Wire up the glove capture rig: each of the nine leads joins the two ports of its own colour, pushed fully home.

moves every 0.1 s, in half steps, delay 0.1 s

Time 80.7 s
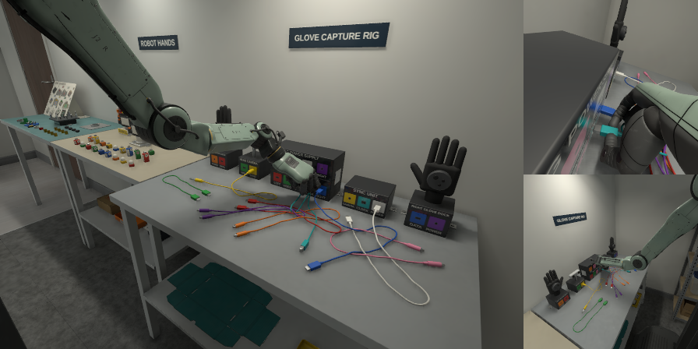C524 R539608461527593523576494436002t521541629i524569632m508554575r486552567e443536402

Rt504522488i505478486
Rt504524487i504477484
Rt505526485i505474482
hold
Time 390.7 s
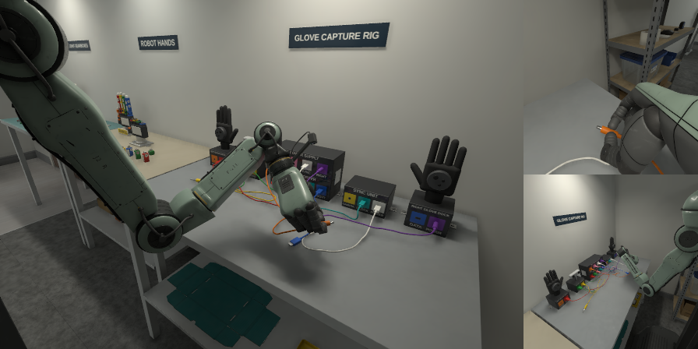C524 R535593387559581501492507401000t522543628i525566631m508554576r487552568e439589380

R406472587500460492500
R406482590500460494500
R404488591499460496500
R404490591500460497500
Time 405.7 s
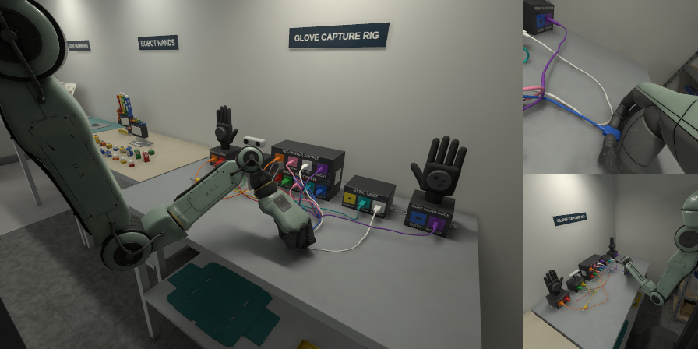C524 R523617398514598510566498425003t522539628i524570631m508552578r487550569e424594371

R508482488500484500500r500502499
R517480477500474500500
R527482467500462500500
R538488461500454500500t501511496i501489495m500501500
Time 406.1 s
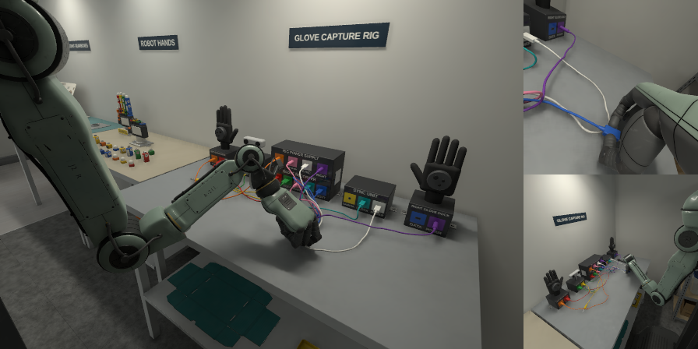C524 R526613395512599512577499436004t522539628i525569631m508553576r487552568e423594370

R545492457499448499500t502513494i502487493
R549496456500446497500t502515493i502486492
R550498460501450499500t503517492i503484490
R553498463501456499500t502519491i502482489
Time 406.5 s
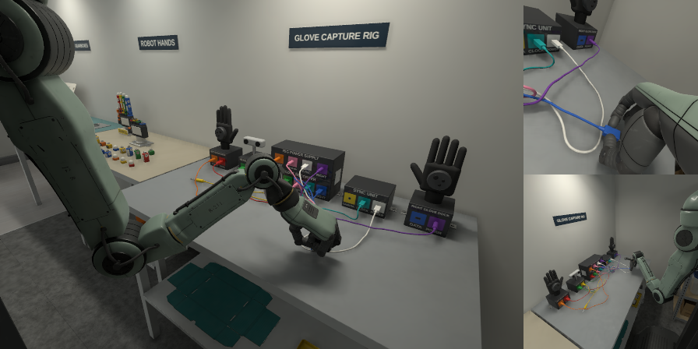C524 R536611386506599516596499471004t522539628i525569631m508554576r487552568e425594366

R554498468500462497500t503521490i504481488
R554498473499466499500
R555498477500468500500
R555500477501468499500
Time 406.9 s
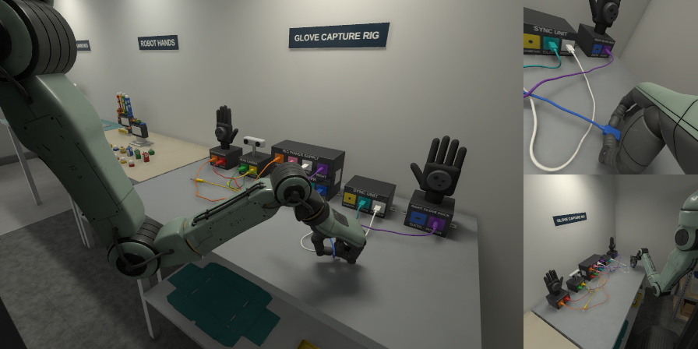C524 R547611379502599517600499500003t523539629i525569631m508554576r487552568e436592363

R554500476501470499500
R551500479500472500500
R545498481500474500500
R535498485500480500500
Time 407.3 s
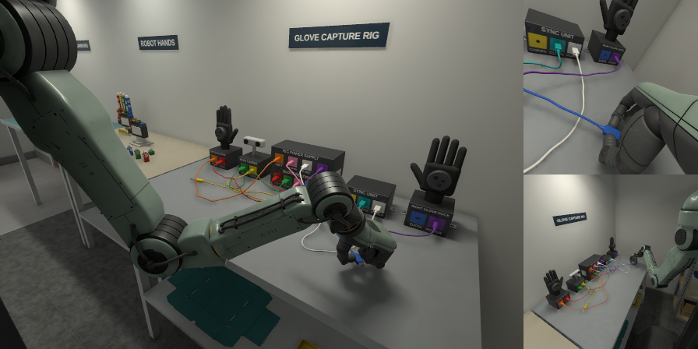C524 R559611375497598517597499523003t523539629i525569631m508554576r487552568e450587359

R523500490499488499500
R513500494500494497500
Rt502518490i503482489r500500499
R500500500500500500500t502514493i502486492m500500499
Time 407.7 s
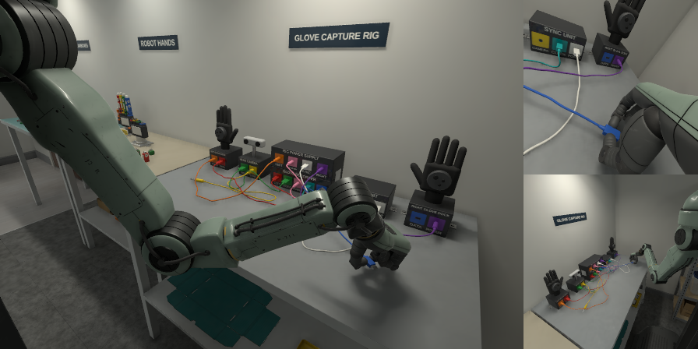C524 R563611373497598517595498531003t523539629i525569631m508554576r487552568e457583357

Rt501510495i501490494m500500498r499501498
Rt501509496i502490495m500500499r499500499
hold
Rm500500501r500499501
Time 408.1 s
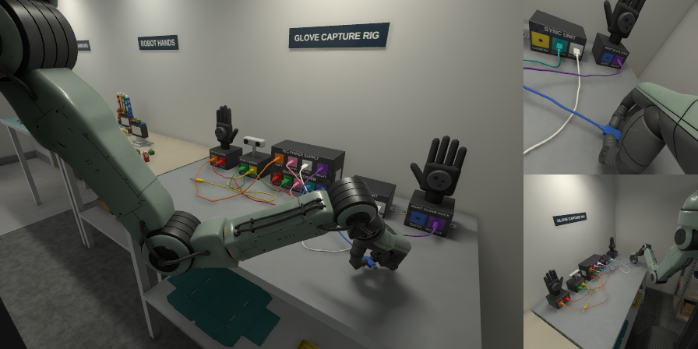C524 R563611373496598517595498531004t523539629i524569631m508554574r486552566e457583357

hold
hold
R506500497500498500500
R516500494500494500500
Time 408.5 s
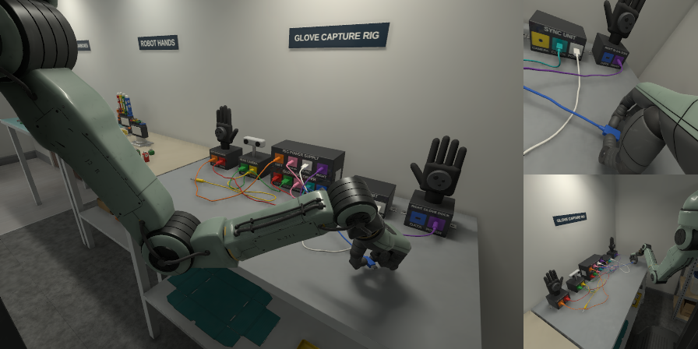C524 R563611373496598517595498531004t522539629i525569631m508554575r486552567e457583357

R533500486500488500500
R548500481500482500500
R555500477500480500500t502512495i502489494
R559500476500480500500t502514494i502487493
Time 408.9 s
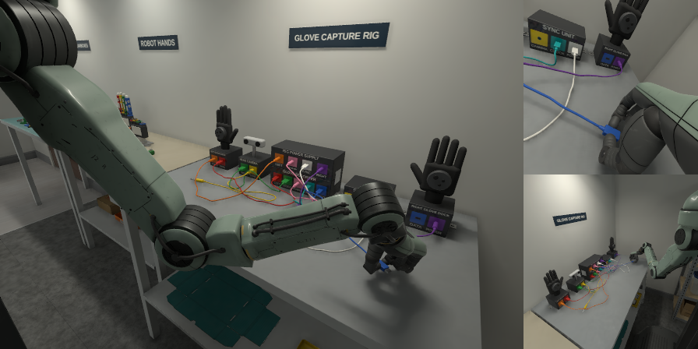C524 R571612370494598516591499541004t523539629i525569631m508554575r486552567e465578354

R555498477500480500500t502516492i502485491
R549498480501480499500t502518491i503483490
R539502487500476497500t502520490i504482489
R526506499499470499500t502520489i504481488
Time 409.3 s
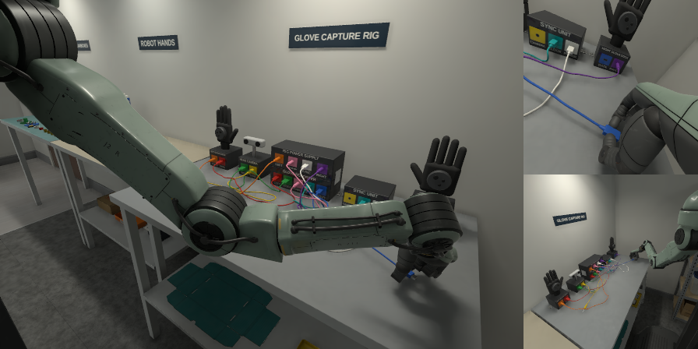C524 R583612365491598516583499556004t523539629i524569631m508554575r486552567e480566349

R505508512499466499500
R487510525501464499500
R479512527500466500500
R480514523500472500500
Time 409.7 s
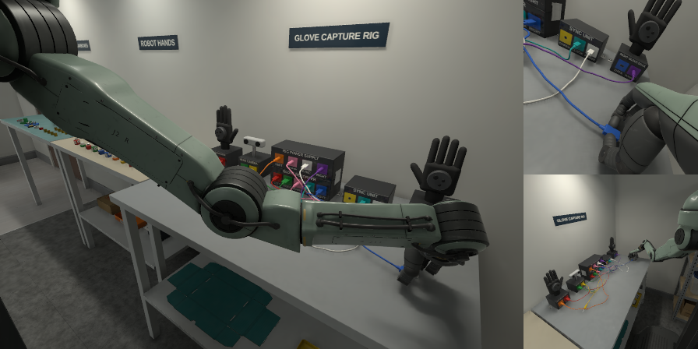C524 R583614368488598513565498576003t523539628i525569631m508554575r486552567e488555348

R486514518500482500500t502518490i503482489
R491510511500492500500t502514493i502486492m500500499r500501499
R497504505500496500500t501510496i501490495
Rt501509496
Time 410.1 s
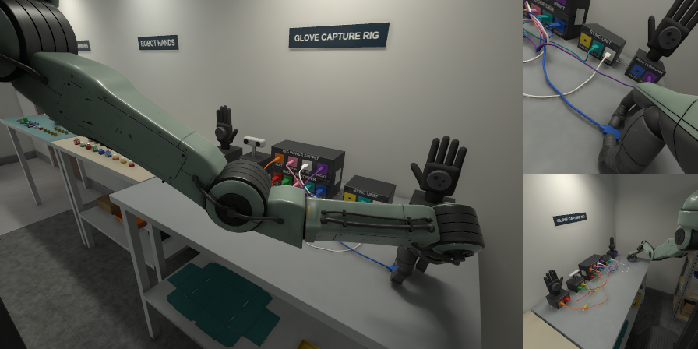C524 R580617371487598511556498583004t523539628i524569631m508554575r486552567e490553349

hold
Rm500500501r500499501
hold
Ri502491495
Rt501504498i501496498
Rt500499500i500499500m500500499r500501499
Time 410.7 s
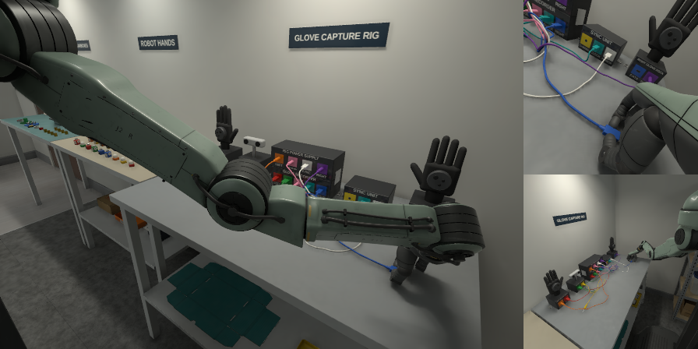C524 R580617371486598511556498583004t523539629i524569631m508554575r486552567e491552349

Ri500501500
hold
Rt500499500i500501500
Rt500498500i500501500
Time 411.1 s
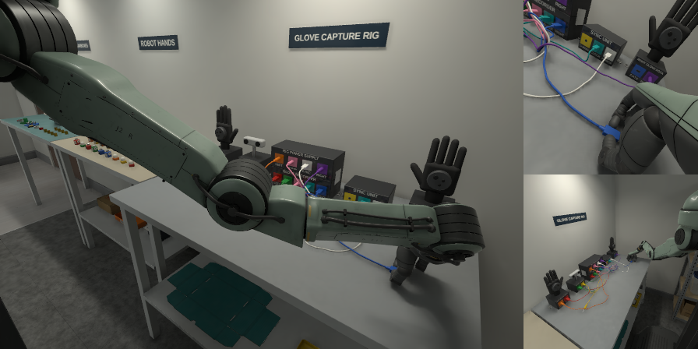C524 R580617371486598511556499583006t523537629i524571632m508554574r486553566e491552349

Rt500494500i499506499m500500502r500499501
Rt500492500i499510499m500499507r500497507
Rt500495500i499508499m500500508r501497509
Rt499500500m500500507r500500508
